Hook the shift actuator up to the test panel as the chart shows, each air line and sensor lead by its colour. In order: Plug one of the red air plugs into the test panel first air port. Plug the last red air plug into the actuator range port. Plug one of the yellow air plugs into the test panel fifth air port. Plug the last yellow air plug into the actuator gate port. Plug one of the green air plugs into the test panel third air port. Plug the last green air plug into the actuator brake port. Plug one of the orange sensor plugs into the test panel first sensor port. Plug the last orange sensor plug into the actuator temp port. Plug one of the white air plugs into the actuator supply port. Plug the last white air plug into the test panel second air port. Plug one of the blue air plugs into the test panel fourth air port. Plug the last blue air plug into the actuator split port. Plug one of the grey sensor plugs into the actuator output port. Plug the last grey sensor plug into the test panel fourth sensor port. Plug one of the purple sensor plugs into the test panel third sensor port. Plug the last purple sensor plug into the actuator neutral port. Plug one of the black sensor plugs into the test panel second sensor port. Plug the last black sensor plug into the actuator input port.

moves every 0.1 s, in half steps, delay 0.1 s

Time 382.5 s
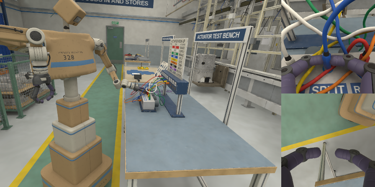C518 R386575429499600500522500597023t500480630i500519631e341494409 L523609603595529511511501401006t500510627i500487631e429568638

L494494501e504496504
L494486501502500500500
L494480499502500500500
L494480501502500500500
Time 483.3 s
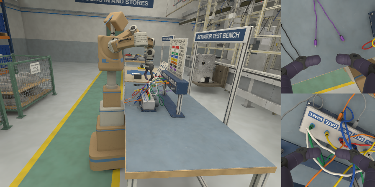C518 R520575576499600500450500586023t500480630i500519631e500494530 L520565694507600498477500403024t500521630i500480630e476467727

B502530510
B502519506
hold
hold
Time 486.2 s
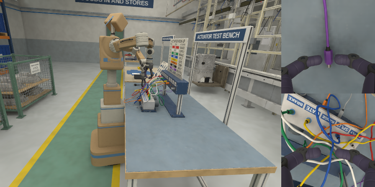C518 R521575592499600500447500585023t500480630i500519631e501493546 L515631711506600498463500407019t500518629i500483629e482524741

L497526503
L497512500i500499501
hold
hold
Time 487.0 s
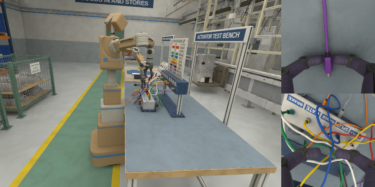C518 R521575592499600500447500585023t500480630i500519631e501494546 L515636711507600497464500407014t500515630i500484630e482527741

Lt500498498i500505497
Lt500495496i500511494
Lt500491495i500514492
hold
Lt500491496i500513494
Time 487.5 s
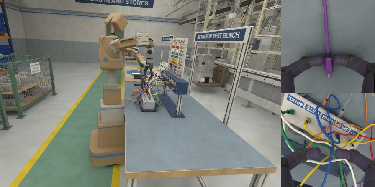C518 R521575592499600500447500585023t500480630i500519631e501494546 L515636711507600497464500407012t500515628i500487628e482527741

hold
Lt500491496
hold
hold
R492502540502476499500t500499500i500501500e521480532 L499466508500502500500t500488493i500518489
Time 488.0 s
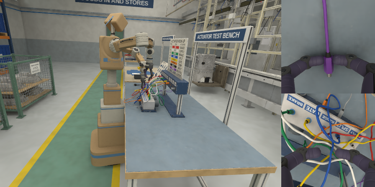C518 R521575592499600500447500585023t500480630i500519631e501494546 L515636711507600497464500407011t500514629i500487629e482527741

R486504581503450497500e539462564 L502432519500504500500t500487492i500520488
R483502599503432497500e546466581 L514422545500510500500t500485491i500521488
R482502602503420497500i500501500e544478586 L522426572498516501500i500519490
R483502596500414497500e541486588 L527432584498516501500
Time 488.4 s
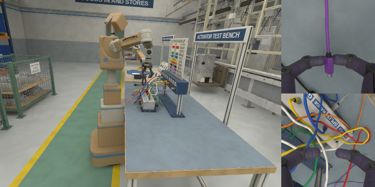C518 R518577611500600501415500552025t500479630i500520631e510487562 L518622719507600497457500410009t500514630i500489628e482515750

R482502592500412497500e535492587 L524440581500514500500
R483502586500414497500e527494584 L515464550500510500500
R484504582500414497500e521498583 L504484517
R486508578500414497500e516502580
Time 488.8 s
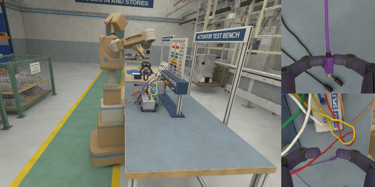C518 R516578630502600501401502490025t500479630i500520631e517485581 L522614731506600496451499413009t500514630i500488628e480509756

R485510577500414497500e510502582
R486514578499412496500e506502583
R486520578499412496500e501508584
R488526577497414497500e499518584
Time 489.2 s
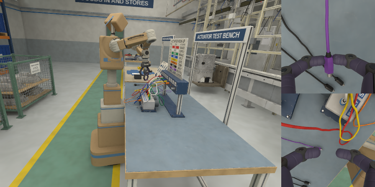C518 R513582646503600501426503432025t500479630i500521631e518486599 L522614730506600496451499413009t500514630i500488628e480509756

R488532577497414497500e497532582
R486546578499414496500e491536584 Lt500485489i500518491
R486558578499414496500
R488576577499418496500
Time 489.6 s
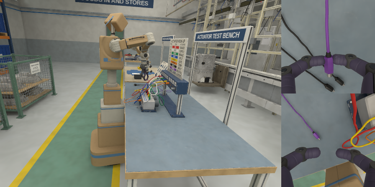C518 R512590661504600501474502404025t500479630i500521631e517490613 L522614731506600496451499413009t500514630i500488628e480509756

R492592569499426496500
R496604552501440494500
R497604531501456494500e483598537
R499594511502472496500e492602509
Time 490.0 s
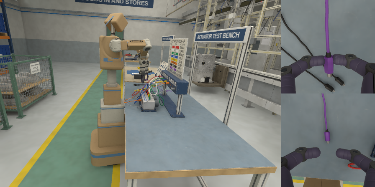C518 R510610675505600501523500403025t500479630i500521631e511503631 L522614731506600496451499413009t500514630i500488628e480509756

R500580497503484497500e495590497
R501542492e498548494
Re499522496
R499500496
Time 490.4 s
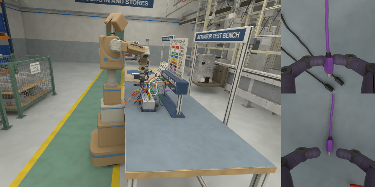C518 R510624676506600502533500406025t500479630i500521631e510520632 L522614731506600496451499413009t500514630i500488628e480509756

R499498498
hold
R497500497t500501500i500499500 Lt500484488i500518492
R498518494t500503499i500496498e497526497
R499536493499502498500t500501500i500499500e492546496
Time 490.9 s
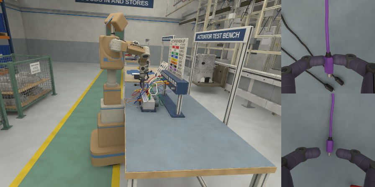C518 R510624676507600503533500406025t500479630i500520631e510520632 L522614731506600496451499413009t500514630i500488628e480509756

R501542494t500502499i500497499e487552497
R499538496t500500501i500500501e486546499
R497532497500500500500e486538499
R497526497e489530499
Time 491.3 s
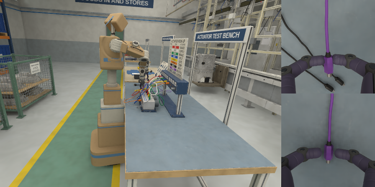C518 R511632675507600502532499405020t500481630i500518630e508530631 L522614731506600496451499413009t500514630i500488629e480509756

R497512497
Rt500499500
hold
Ri500501501
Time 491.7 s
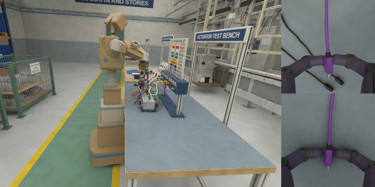C518 R510636675507600502532500405020t500481629i500518630e507533631 L522614731506600496451499413009t500514630i500488629e480509756

Rt500504501i500496501
hold
Rt500504501i500496501
Rt500498500i500500501
Rt500502498i500495497
Rt500506496i500489494
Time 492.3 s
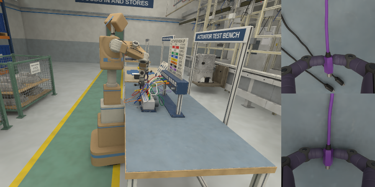C518 R511636675507600502532500405015t500484630i500515630e507533631 L522614731506600496451499413009t500514630i500488629e480509756

Rt500509495i500486492
Rt500508497i500487494
Rt500509497i500487494
hold
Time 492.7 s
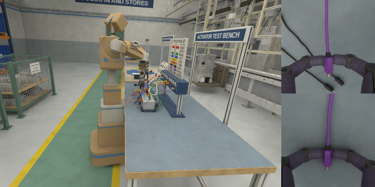C518 R511636675507600502532500405012t500485628i500513628e507533631 L522614731506600496451499413009t500514630i500488629e480509756

Lt500484487i500518492
R497494497t500510495i500484491 L495492497
R497462497t500512493i500480488 L483462488
R497422497t500513492 L470428478
R493390495t500515491i500480488 L456404471500496500500
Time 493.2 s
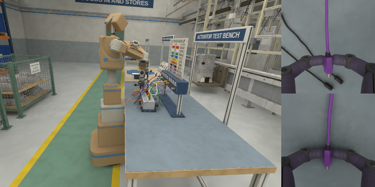C518 R510631675507600502532500405010t500485629i500511628e509528629 L520609729507600496451499413009t500513629i500487629e479503758

R488378489500504500500i500481490 L446400472499490498500
R483376485501520502500e523414487 L442414483495462497500
R479382484500538503500 L441434494489432496500
R478392479501560504500 L448446499486418496500
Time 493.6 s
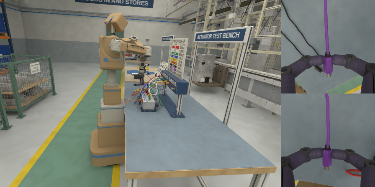C518 R508606673507600503523501403009t500486630i500511628e515512625 L509590725511599495468498405009t500513629i500487630e473491767

R479408474502578506500 L455452498486414499500
R483426470502584506500e494384489 L465458495486416501500
R488432466502588506500e490380488 L468460492484414503500
R490438459501590504500e494414471 L469462494484414503500
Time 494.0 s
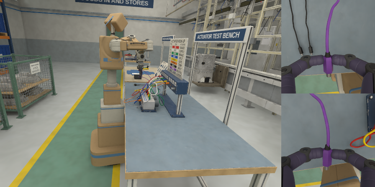C518 R505590669506600503477504403009t500486630i500511628e516500622 L502582725516598493521489403009t500513629i500487630e468489773

R490446456502588506500t500516489i500481490e503454459 L472464494485416504500
R496452454501586504500e503460456 L477466493485416504500
R498454450501588504500e501456450 L478466492484414505500
R497458448501588504500e500464449 L477468493485414507500
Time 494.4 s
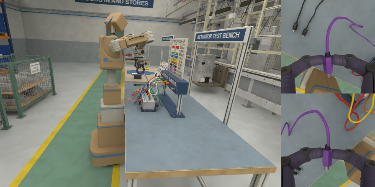C518 R503579661504600501423504436009t500486630i500511628e515486614 L496575725519598492574480435009t500513629i500487630e464486775

R497458448501586504500e501474445 L475468495484414508500
R498456447500586503500e502476442 L477470493485416510500t500486489i500520490
R500454446500588503500e492462442 L477470493486414509500
R499454444500586503500i500481491e485460440 L478474495488416510500
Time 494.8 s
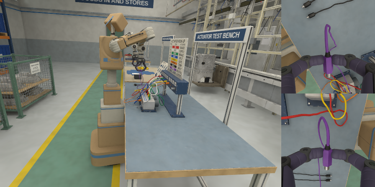C518 R503569649502600501400502503009t500486630i500511628e514476600 L491568724519598492598481501009t500513629i500487630e462480776

R496450438500586503500e484466430 L476474496488414510500e491478495
R496444431500584503500e480472418 L476474496489414512500e492476494
R497440430498576504500 L478472495490414513500e494476489
R499460452498548504500 L479470494493414516500
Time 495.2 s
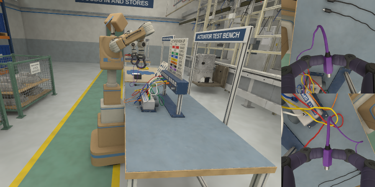C518 R503560638501600501416501554009t500486630i500512629e511471588 L487563723516598494584489553009t500513629i500487630e460477775

R498484481498518501500 L481470492495416517500
L481468492501418520500e499462467
L482468494503422523500e501460463
L489478493503452516500e502478477
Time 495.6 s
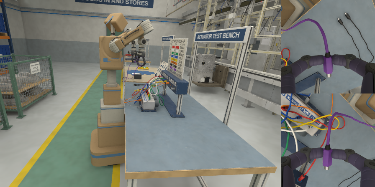C518 R503555632500600500429500571009t500486630i500512629e509469580 L483557722506600499538499593009t500513629i500487630e459470771

L495490497502482506500
hold
Rt500516488i500482492 L497498500500500500500
hold
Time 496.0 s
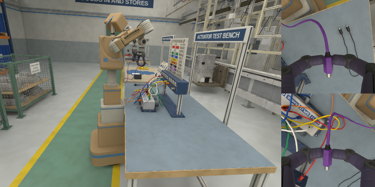C518 R503555632500600500429500571009t500486630i500512629e509469581 L481555721500600501517499599009t500513629i500487630e459467767

hold
R498498501
hold
R498496501
